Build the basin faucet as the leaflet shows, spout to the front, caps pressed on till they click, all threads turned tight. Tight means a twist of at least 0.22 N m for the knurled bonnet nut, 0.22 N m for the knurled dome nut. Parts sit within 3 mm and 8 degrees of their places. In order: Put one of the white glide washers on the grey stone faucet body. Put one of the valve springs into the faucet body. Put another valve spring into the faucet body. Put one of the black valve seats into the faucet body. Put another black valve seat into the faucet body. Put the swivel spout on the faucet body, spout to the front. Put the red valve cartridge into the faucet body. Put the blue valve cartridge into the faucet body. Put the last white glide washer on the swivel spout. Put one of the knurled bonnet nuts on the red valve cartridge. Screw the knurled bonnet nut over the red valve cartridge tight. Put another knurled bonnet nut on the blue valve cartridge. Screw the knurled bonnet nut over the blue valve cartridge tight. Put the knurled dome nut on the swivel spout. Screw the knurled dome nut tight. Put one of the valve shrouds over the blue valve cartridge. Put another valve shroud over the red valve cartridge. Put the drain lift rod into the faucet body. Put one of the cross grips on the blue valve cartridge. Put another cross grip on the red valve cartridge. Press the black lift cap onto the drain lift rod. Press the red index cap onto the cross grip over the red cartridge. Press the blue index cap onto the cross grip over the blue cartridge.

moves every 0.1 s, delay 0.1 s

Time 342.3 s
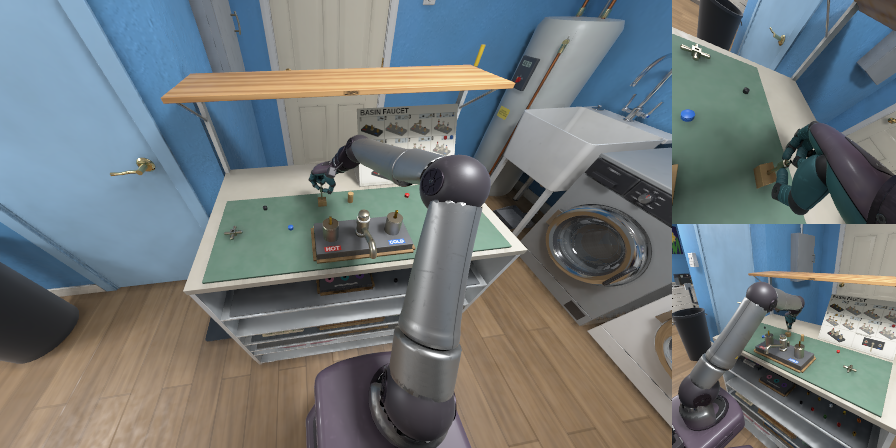C546 R488628414492600505416490553004t517532606i518558608m506543574r490540566l479539560e548555320 E493546

Rt501502500i501497499
Rt501501499i501498498m500500499r500500499
Rt500503498i500496497m500500497r500500497l500500497
R501496499
R501490499t500504498i501495498m500500497r500500497
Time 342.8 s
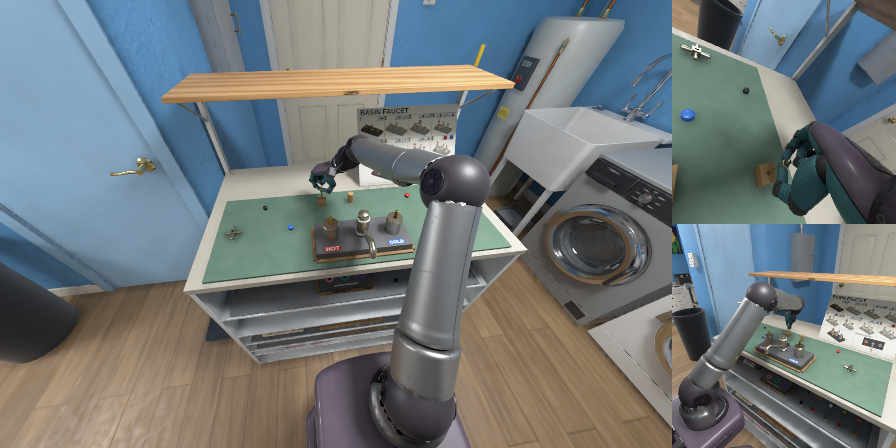C546 R488628414492600505416491553001t518533606i518556608m506543572r490540564l479539558e548555320 E493546

R501484499m500500497r500500497l501501498
R500480499m500500497r500500497l501501498
R501477498m500500497r500500497l500501498
R504474496500499500500
R511471490500495500500m500500497r500501498l500500498
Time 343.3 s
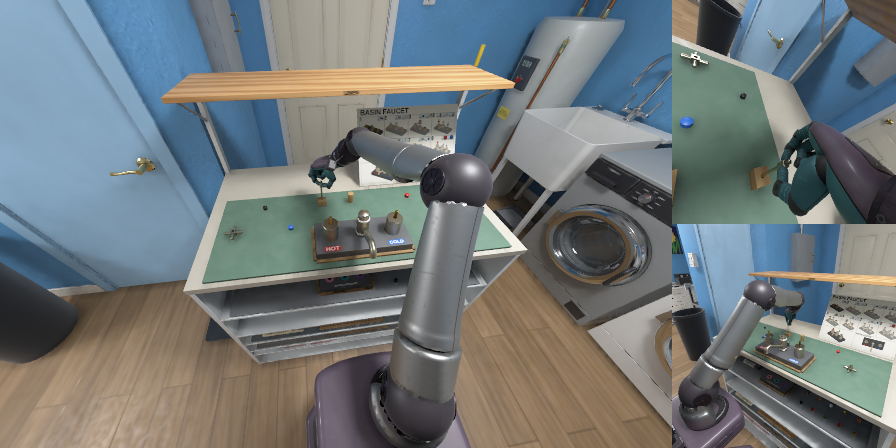C546 R488622414492600505416490553001t518534606i519556608m506543568r490540560l479540555e547553319 E493546

R521470481500489500500
R532472471500483500500
R539476464500479499500m500501499r499501499l500501499
R543483460499478499500
R544489459499477499500
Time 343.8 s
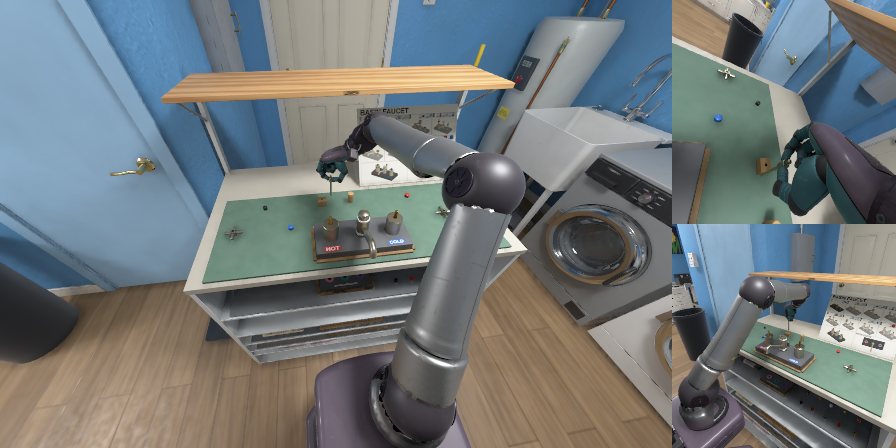C546 R499611405492600504407491536001t518534606i519556608m506544565r490541558l478541553e553550313 E493546

R542496461499478499500
R538501465499479500500
R531505471499483500500
R522508479499488500500
R513508486499492500500
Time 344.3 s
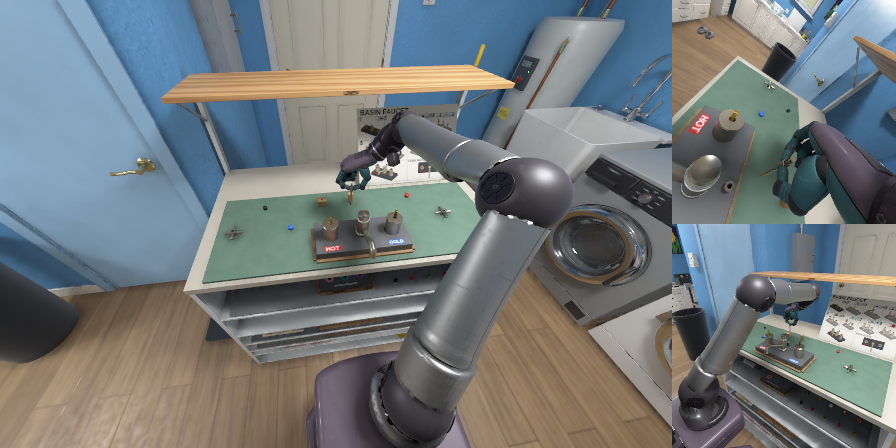C546 R514610391492600501401492509001t518534606i519556608m506544565r490542558l478541552e561548306 E493546

hold
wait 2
R501499499
hold
R502500497
R508501485501500501500
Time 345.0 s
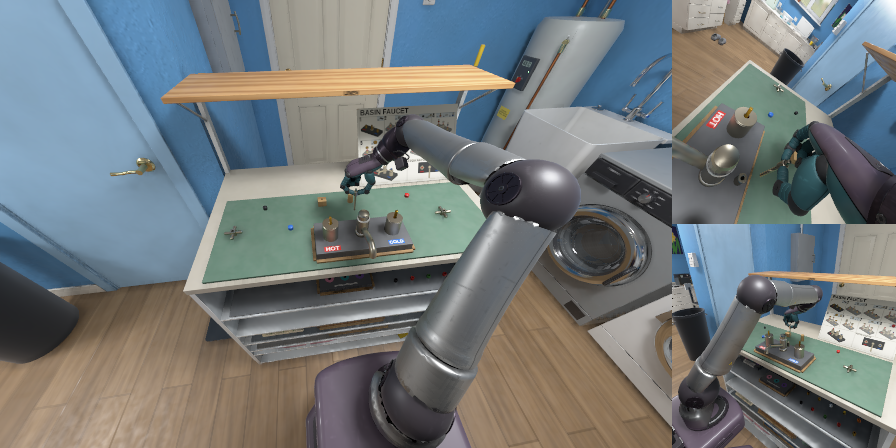C546 R516612388492600500400492504001t517534606i519556608m506544565r490542558l478541552e563548305 E493546

R514501474502500502500
R513502475
R508502484
R503503494
hold
